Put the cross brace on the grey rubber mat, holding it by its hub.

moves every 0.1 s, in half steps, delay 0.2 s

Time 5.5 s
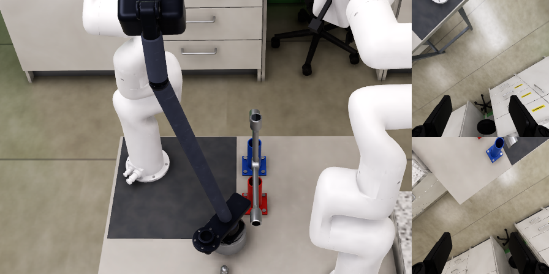C549 R569766560500600500421500561089e575721455 L455768628500600500421500561089e452717523

hold
R497508491496504504500
R492520477490510510500
R489536459482520519500
R481546441475528526500
R478554430469532532500
R473556427465534536500
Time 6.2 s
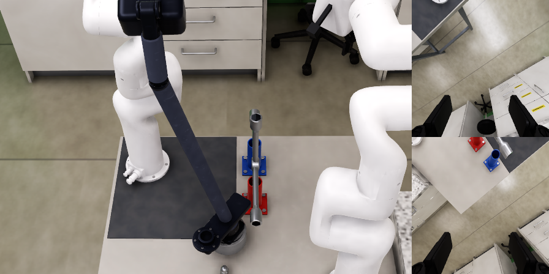C549 R566774550485598487432499573089e576720453 L455768628500600500421500561089e452717523

R475550430465536536500
R474550431463536534500
R472546435465534533500
R474544437463534534500
R475544438463534534500
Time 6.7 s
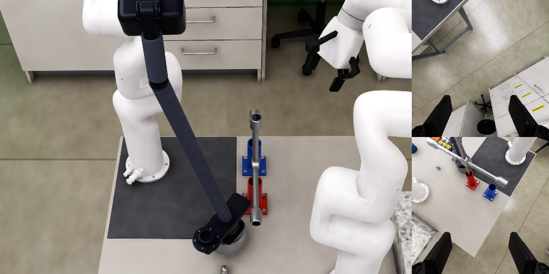C549 R559786534455584470454507588089e577719449 L455768628500600500421500561089e452717523

R475542441465534533500
R471540440465534533500
R475540441463536534500
R475540441463536534500
R474538443465534533500
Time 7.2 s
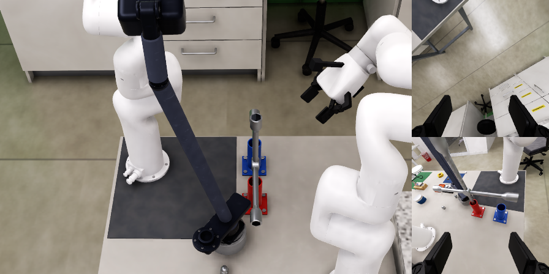C549 R552797517421552467480529594089e579718446 L455768628500600500421500561089e452717523

R472536444465534533500
R472536444465536533500
R472536444465536533500
R472532444465536530500
R473530448468534527500
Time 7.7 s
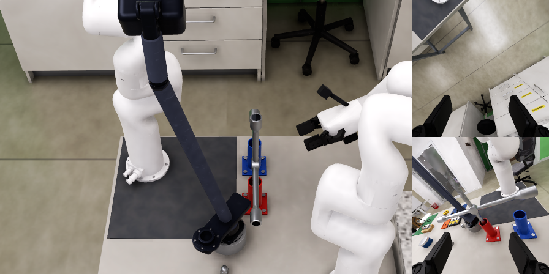C549 R546806504404522481495551586089e580718445 L455768628500600500421500561089e452717523

R477526455471530524500
R480518467478522518500
R485512475484516512500
R492506486491510505500
hold
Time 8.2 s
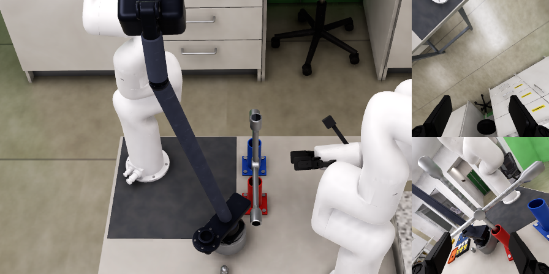C549 R540811494400501501502569572089e582718446 L455768628500600500421500561089e452717523

hold
hold
R479500501500498500496
R456500500499498501492
R432500501
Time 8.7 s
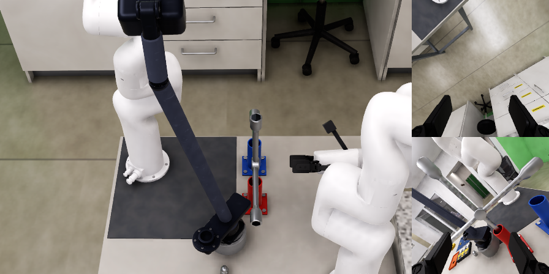C549 R537812493400500503502571571089e582718445 L455768628500600500421500561089e451717523

R426498503
R428498499
R443498501
R459500500
R470500500501500501460
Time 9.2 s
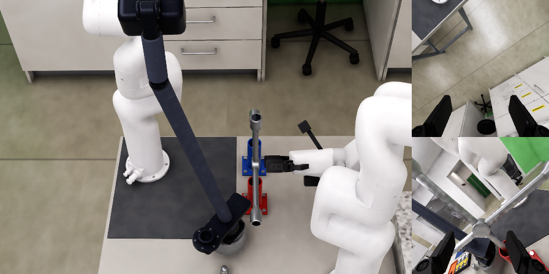C549 R521812494400500502501571570081e577717444 L455768628500600500421500561089e452717523

R482500501501500501460
R489500502500500500460
R496500501500502500460
R500500500500502500460
R500500500500500500460
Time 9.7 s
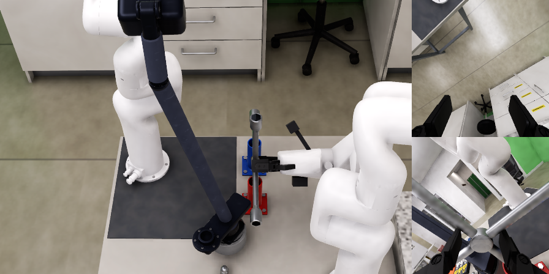C549 R517812494400499503501571571050e576717444 L455768628500600500421500561089e452717523

R500498500500500500490
R500498500500500500490
R500498500499500501490
R500498500497500500500
hold
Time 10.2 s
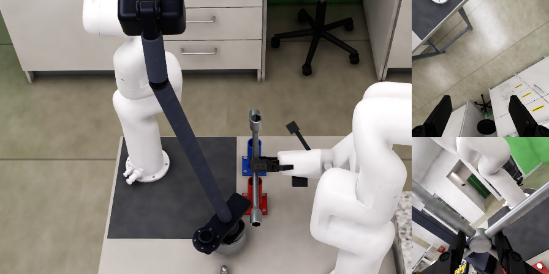C549 R517812494400499503501571571049e576717444 L455768628500600500421500561089e452717523

hold
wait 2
R500488500
R500474500
R500452500
R500436500
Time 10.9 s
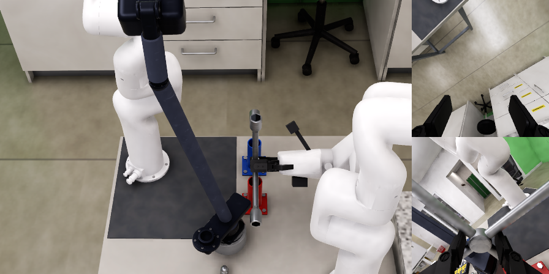C549 R517811494400500503502571571048e575717441 L455768628500600500421500561089e452717523

R500414500
R500404500
R500410500
R501426499
R500442500
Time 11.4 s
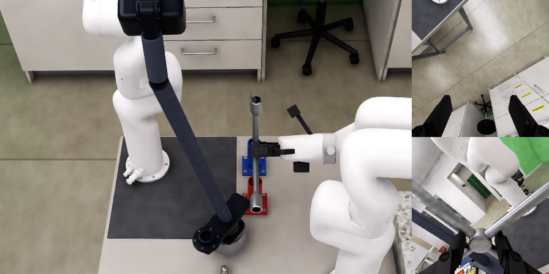C549 R517791494400500503502571570049e565717417 L455768628500600500421500561089e451717523

R500458500
R501474501
hold
R501496501501500501500
hold
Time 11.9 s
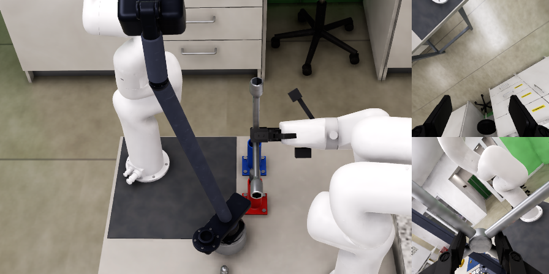C549 R517782493400500502502571570048e562720409 L455768628500600500421500561089e451717523

hold
hold
R494488500502494496500
R490480498505486487500
R486476497509478480500
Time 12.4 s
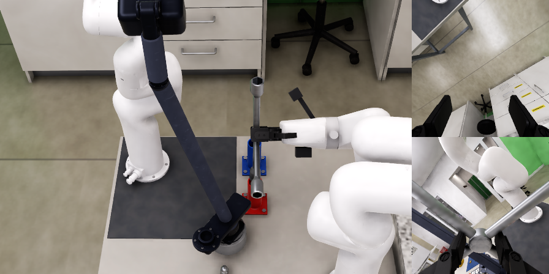C549 R517782493400501501501571570048e562719409 L455768628500600500421500561089e452717523

R486480497511476476500
R483486497509474475500
R483490497509474472500
R483496494508476471500
R482498492508476471500
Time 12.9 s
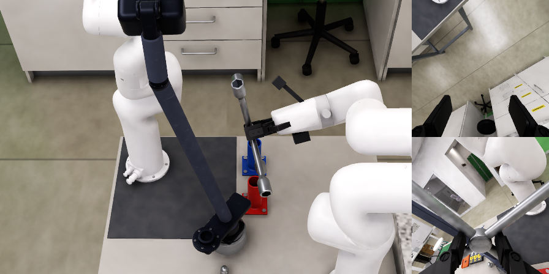C549 R513779492405523481500565576048e562719409 L455768628500600500421500561089e452717523

R482504492508476471500
R483510494509476472500
R483514491508476473500
R480518491507476472500
R476520489508476471500
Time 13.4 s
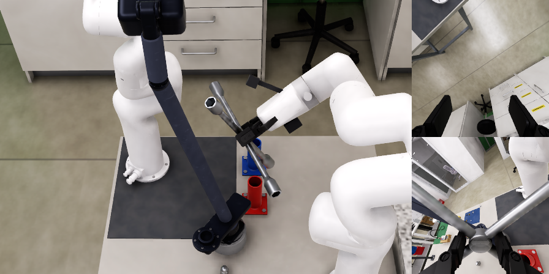C549 R509782490421549464500559581048e562719412 L455768628500600500421500561089e452717523

R475522491511476473500
R473522492511476476500
R472520493511478479500
R470518495512478481500
R468516497515478481500
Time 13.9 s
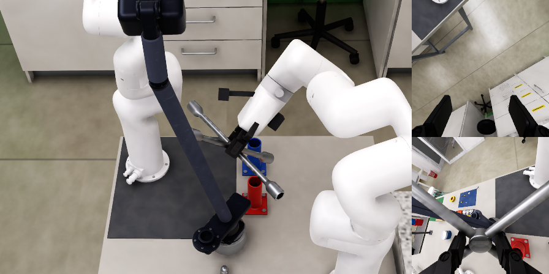C549 R501789487446570454495552585048e562718416 L455768628500600500421500561089e452717523

R465518500516476482500
R463518502520476484500
R465518503522476485500
R466518502523474487500
R470520503522474488500
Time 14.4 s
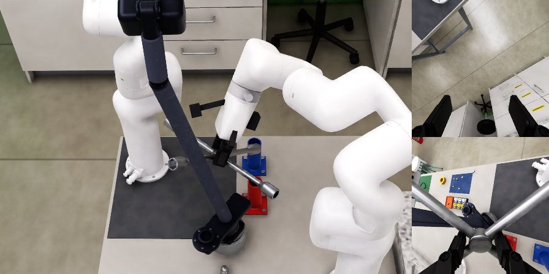C549 R493795486466584457484540590048e562717422 L455768628500600500421500561089e452717523

R472520505522476488500
R471520508523476489500
R471522510524474491500
R474526513524472491500
R475526518527472491500
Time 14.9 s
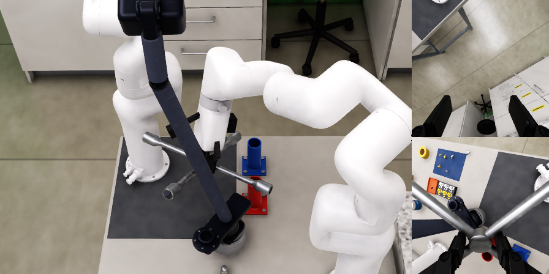C549 R485803488486594470464523591048e562717428 L455768628500600500421500561089e452717523

R475526523529472492500
R474524527527474494500
R473524533527474497500
R469524537528472498500
R465532544527470499500
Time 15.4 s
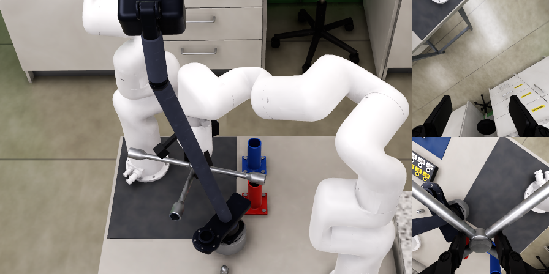C549 R478812494497600492443505582048e563717438 L455768628500600500421500561089e452717523

R464540550525472501500
R473550547517476503500
R480562535510478502500
R492566518501484499500
R496564504497488497500
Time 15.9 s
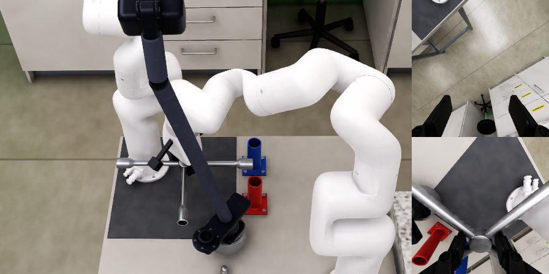C549 R472825504497600506427493568048e562722457 L455768628500600500421500561089e452717523

R497558497496490498500
R499556496494492497500
R499554501494494497500
R494554505496496498500
R494546508497498500500
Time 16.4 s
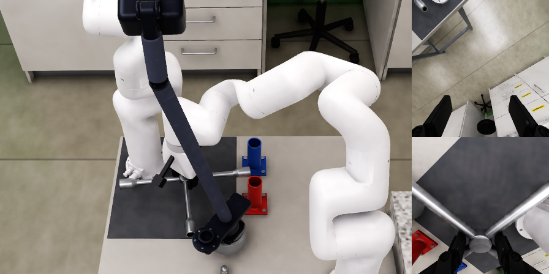C549 R471844504500600501421499562048e558730470 L455768628500600500421500561089e452717523

R496536507
R496524507
R497516503
R499508499
R500502500
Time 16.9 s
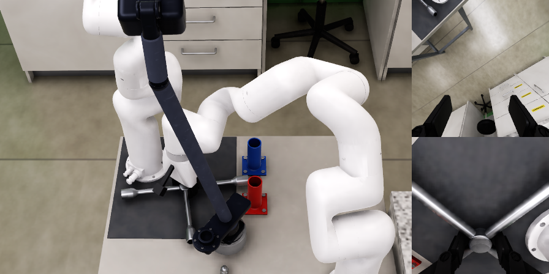C549 R470853506500600500421500561048e555736476 L455768628500600500421500561089e452717523

hold
hold
R500504500499500501513
hold
hold
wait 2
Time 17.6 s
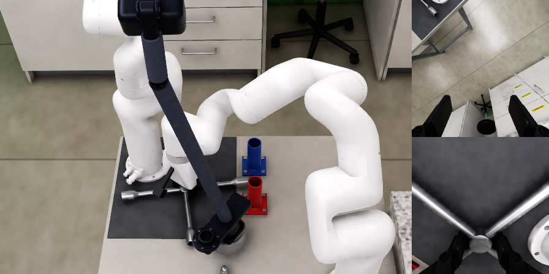C549 R470854506500600500421500562053e554736477 L455768628500600500421500561089e452717523

R503504497
R502492496
R502474493
R502450487500500500508
R507436475
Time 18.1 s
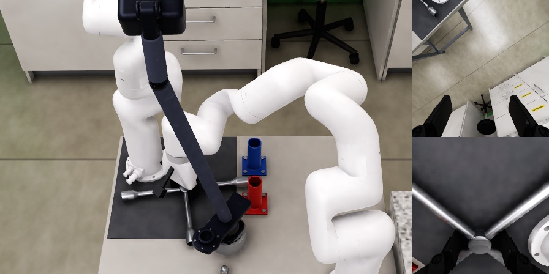C549 R470852505499600500421500562062e555735476 L455768628500600500421500561089e452717523

R505426465500500500527
R504424461
R505432465
R505446473
R503466483
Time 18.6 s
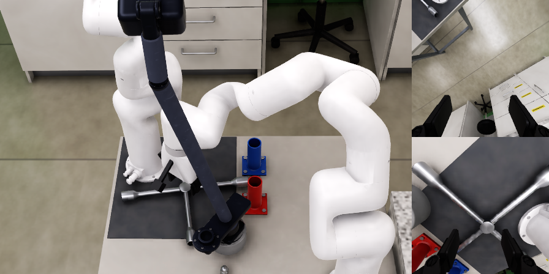C549 R471835498499600501421499562077e560725463 L455768628500600500421500561089e451717523

R502484493
hold
hold
hold
hold
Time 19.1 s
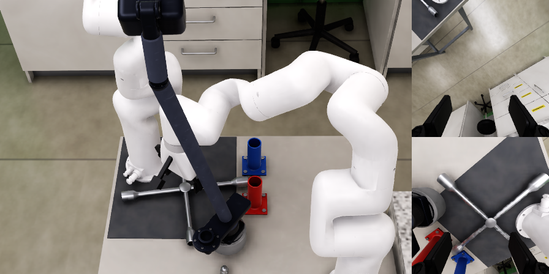C549 R472829495500600500421499562088e561723459 L455768628500600500421500561089e452717523

R500500500
hold
hold
hold
hold
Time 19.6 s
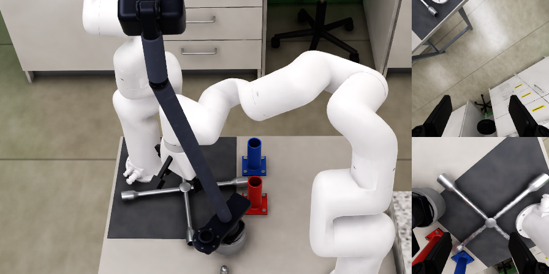C549 R472829495500600500421500562089e561723459 L455768628500600500421500561089e452717523

hold
hold
hold
hold
hold
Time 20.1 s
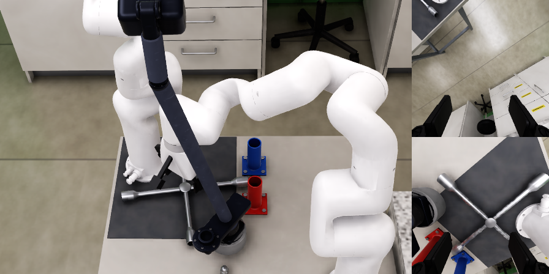C549 R472829495500600500421500562089e561723459 L455768628500600500421500561089e452717523

done
